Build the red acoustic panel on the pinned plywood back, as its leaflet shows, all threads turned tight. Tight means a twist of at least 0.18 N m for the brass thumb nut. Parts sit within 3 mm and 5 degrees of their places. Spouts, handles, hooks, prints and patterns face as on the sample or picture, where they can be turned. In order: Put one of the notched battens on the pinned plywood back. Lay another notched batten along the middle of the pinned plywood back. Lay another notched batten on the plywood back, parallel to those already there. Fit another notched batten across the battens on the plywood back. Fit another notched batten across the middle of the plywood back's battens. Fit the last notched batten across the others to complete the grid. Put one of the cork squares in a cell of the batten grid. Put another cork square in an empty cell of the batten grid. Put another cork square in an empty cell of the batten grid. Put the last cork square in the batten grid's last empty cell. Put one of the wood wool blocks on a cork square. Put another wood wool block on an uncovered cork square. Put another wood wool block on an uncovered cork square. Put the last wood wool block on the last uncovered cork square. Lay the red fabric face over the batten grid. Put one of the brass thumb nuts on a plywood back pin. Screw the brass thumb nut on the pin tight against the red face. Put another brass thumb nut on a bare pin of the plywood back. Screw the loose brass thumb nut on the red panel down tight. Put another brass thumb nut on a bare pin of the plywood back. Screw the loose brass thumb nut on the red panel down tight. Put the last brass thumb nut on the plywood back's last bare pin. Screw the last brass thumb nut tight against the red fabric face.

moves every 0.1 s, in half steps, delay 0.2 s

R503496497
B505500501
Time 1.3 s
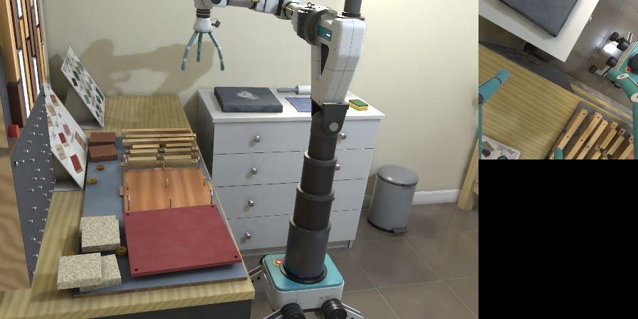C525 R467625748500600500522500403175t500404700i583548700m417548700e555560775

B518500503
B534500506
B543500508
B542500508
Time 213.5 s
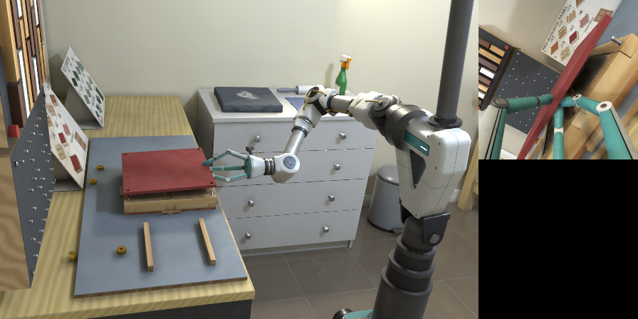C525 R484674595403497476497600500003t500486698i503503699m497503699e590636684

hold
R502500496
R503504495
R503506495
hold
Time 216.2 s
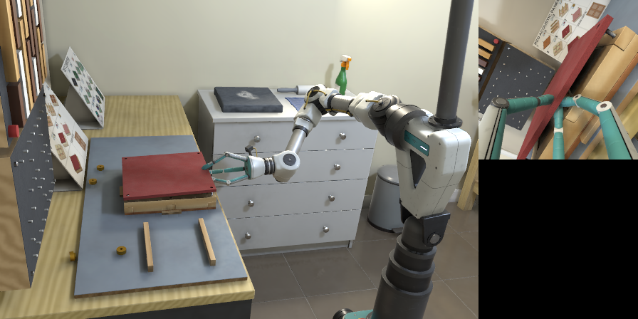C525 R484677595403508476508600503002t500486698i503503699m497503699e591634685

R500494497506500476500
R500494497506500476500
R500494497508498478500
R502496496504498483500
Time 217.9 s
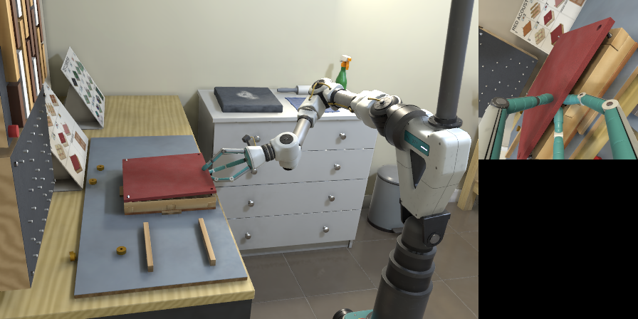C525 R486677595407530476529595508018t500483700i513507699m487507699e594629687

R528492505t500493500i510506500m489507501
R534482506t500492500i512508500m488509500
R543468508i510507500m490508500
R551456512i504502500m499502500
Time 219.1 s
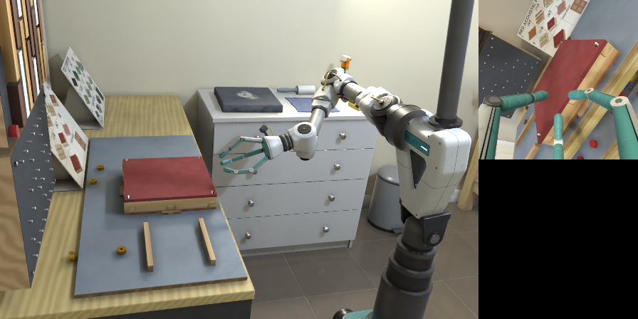C525 R500669599408530476529595508038t500475700i522513700m478513700e606619692

R502498496
R501496489501496502500
R499492474501490502500
R497486453502482506500
R496482430504474507500
R498476408506464510500
R502470387509454514500
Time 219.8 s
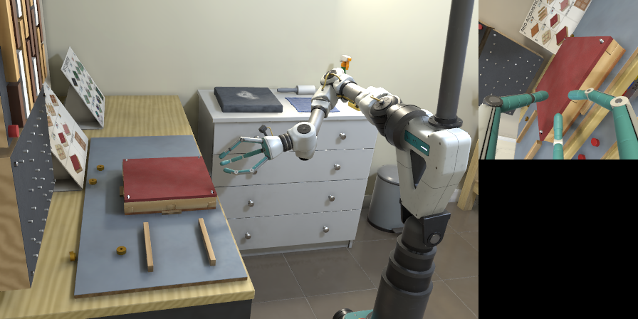C525 R500668594409529472527596510038t500475700i522513700m478513700e604621691

R509464367513446518500
R519462354514438523500
R531458341517430527500e444522477
R545458335521422532500
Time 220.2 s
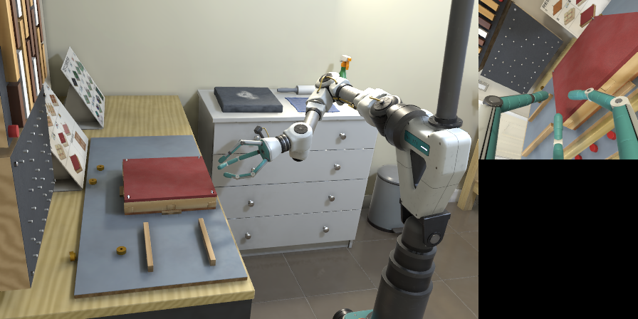C525 R500664576416524452516597520038t500475700i522513700m478513700e597625689

R559458331528416537500
R575464331533410543500
R588472340538408546500
R597480354542408551500
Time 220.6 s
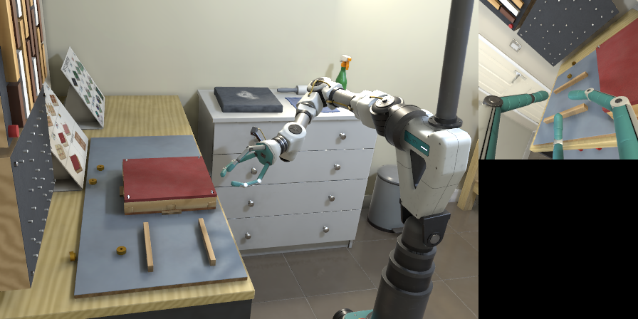C525 R508657549437519424489594533038t500475700i522513700m478513700e587629684

R602490370545406554500
R602502391549406558500
R598516415552406559500
R589526441556408560500
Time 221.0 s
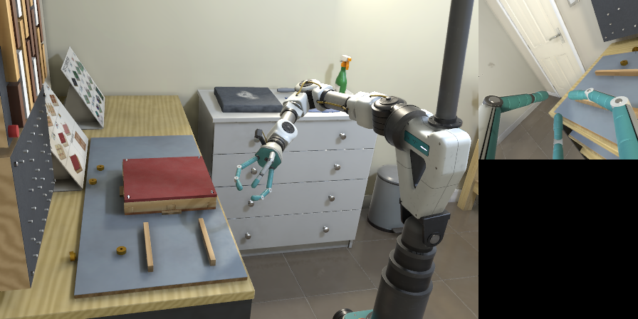C525 R524656526473527407448577537038t500475700i522513700m478513700e573628675

R574534467557410559500
R556538489562414558500
R536536512563418557500
R517530527563424554500
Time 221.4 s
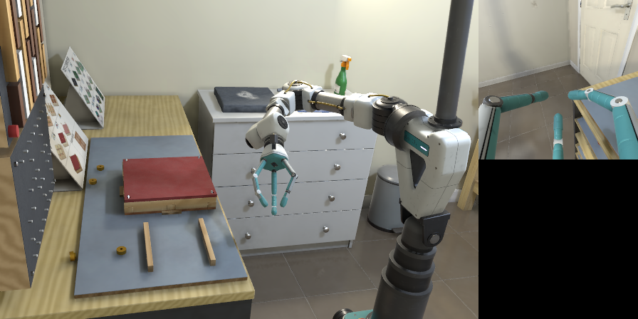C525 R539661517506550413414546521038t500475700i522513700m478513700e560625663

R499522540564430551500
R484510550563436547500e450442422
R474498556563444544500e457442424
R468486558560450538500e464444429
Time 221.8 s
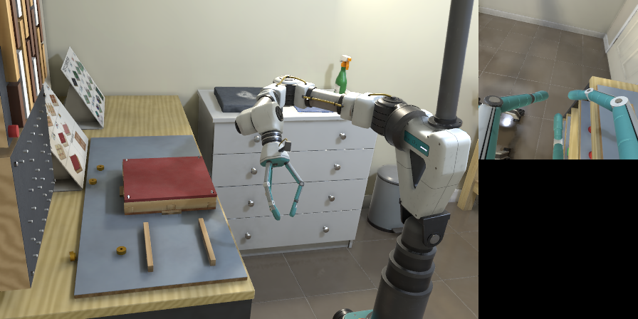C525 R542669523517578440402516493038t500475700i522513700m478513700e550616651

R465476558557458533500e470444433
R464470554553464529500e476450440
R467464548547470526500e482452447
R471462543542476522500e487458456
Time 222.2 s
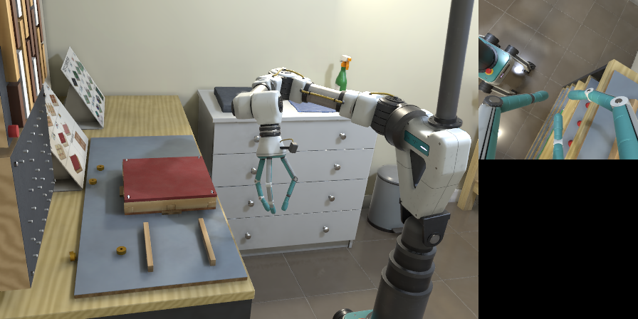C525 R537668534512595471405502469038t500475700i522513700m478513700e545607640

R477464535534480519500e492462465
R482468528527486514500e493474470
R487476519519490510500
R493484511512494505500
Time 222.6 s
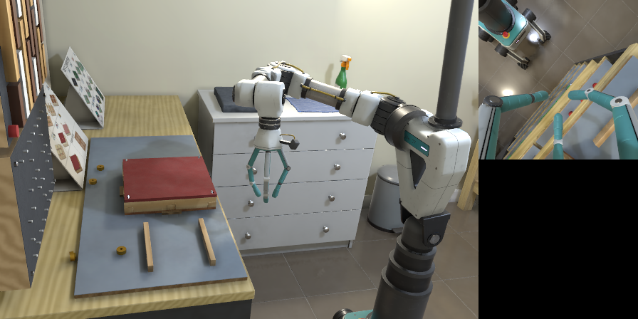C525 R532663542503600493410500457038t500475700i522513700m478513700e543601633

R498490504
hold
hold
hold
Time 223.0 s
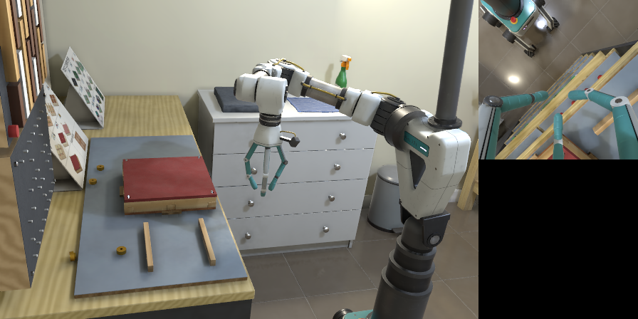C525 R530661544500600500411500454038t500475700i522513700m478513700e542600632

hold
B505502500
B515505500
B528508500
B539511500
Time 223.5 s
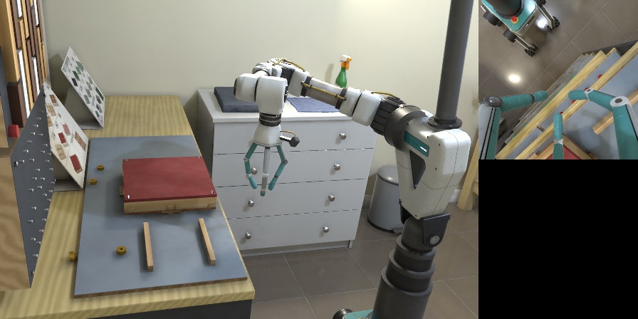C525 R529661544500600500411500454038t500475700i522513700m478513700e540600630

B548514499
B555517499
B561518500
B564519500
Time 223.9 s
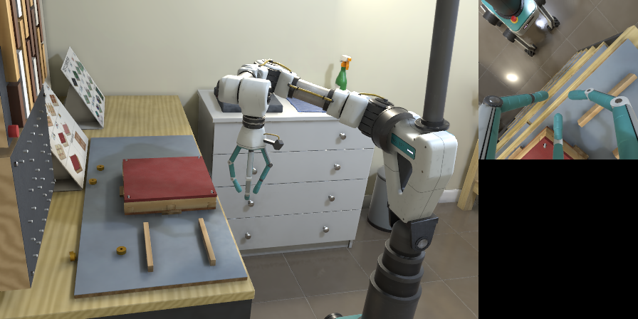C525 R513661535500600500411500454038t500475700i522513700m478513700e523600620

B565519500
B563518500
B559517500
B552515500
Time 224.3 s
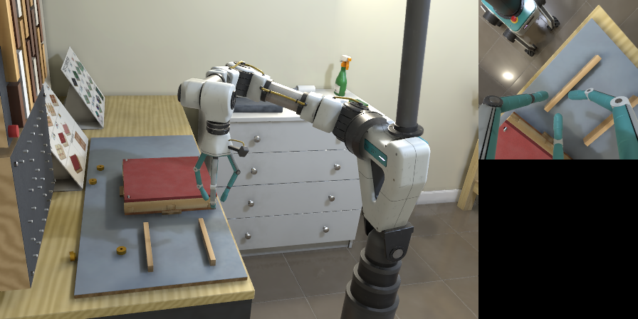C525 R489661520500600500411500454038t500475700i522513700m478513700e499600605

B544513500
B534510500
B522507500
B510503500
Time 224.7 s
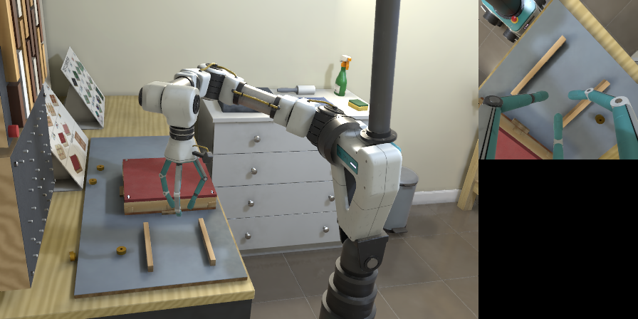C525 R470661509500600500411500454038t500475700i522513700m478513700e482600596

hold
hold
hold
hold
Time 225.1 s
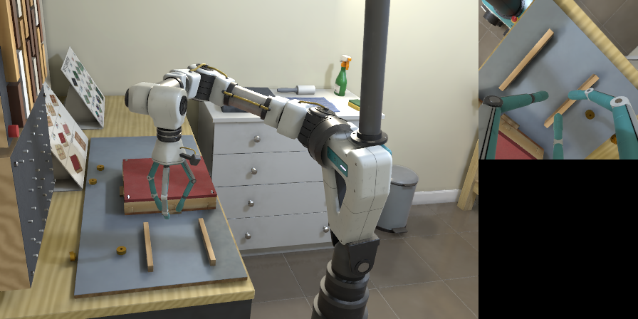C525 R467661507500600500411500454038t500475700i522513700m478513700e480600595

hold
hold
hold
hold
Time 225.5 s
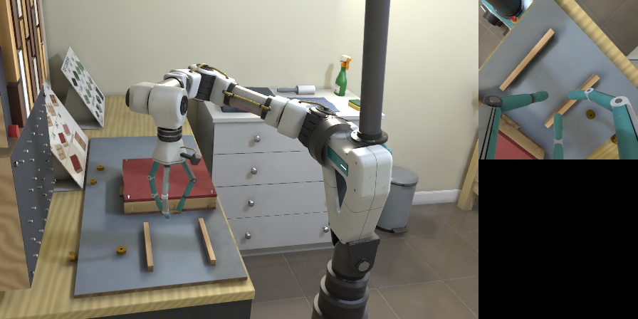C525 R467661507500600500411500454038t500475700i522513700m478513700e480600594

R484500493500502500500
R461502488500504500500
R430508478500508500500
R403512471500510500500
R385514466501512502500
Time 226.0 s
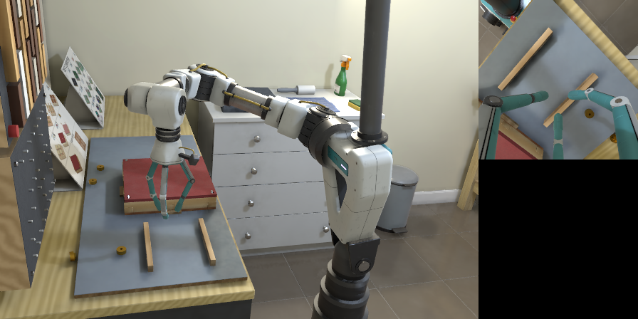C525 R464661506500600500411500455038t500475700i522513700m478513700e479600592

R380518465501512502500
R395532471501510502500
R418544477500508503500
R449558485e491526476
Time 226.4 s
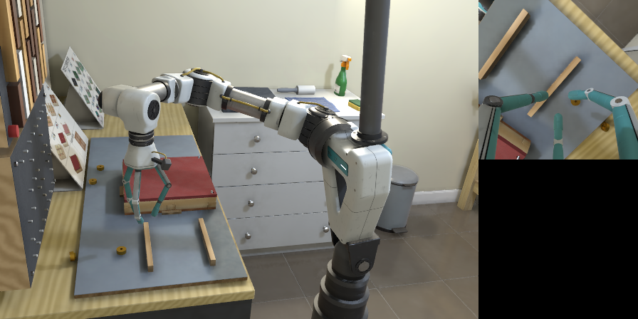C525 R446664502501600500408501460038t500475700i522513700m478513700e476602583

R472568492e494528490
R489568496
R497562497
R502544499
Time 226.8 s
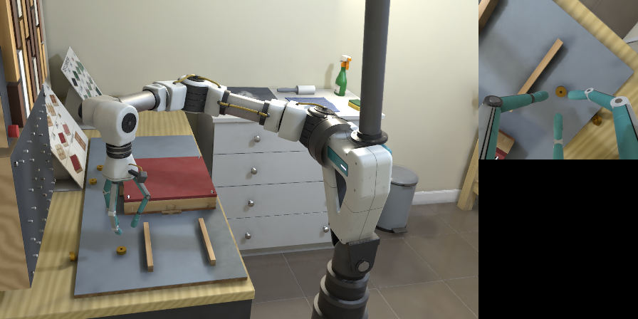C525 R438673500501600500407501463038t500475700i522513700m478513700e475606580

hold
R503508500500500500500
hold
R503498497
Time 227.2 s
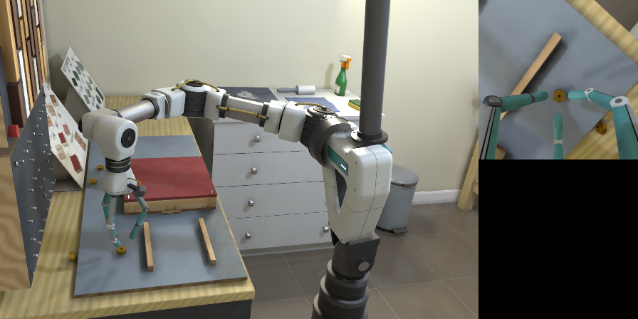C525 R437680499500600500407500463038t500475700i522513700m478513700e474609580

hold
R503500497
R500510497
R500522497
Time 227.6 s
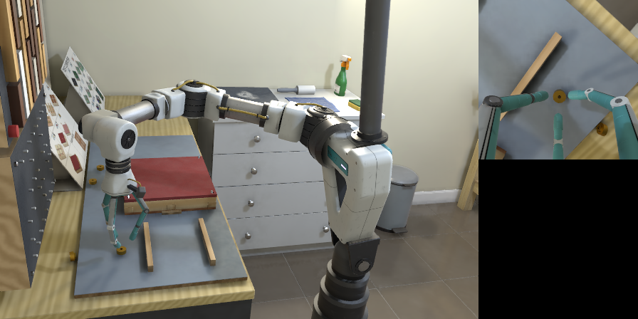C525 R437680499500600500407500463038t500475700i522513700m478513700e474609580

R499532496
R500534497
R500534497
R502532499
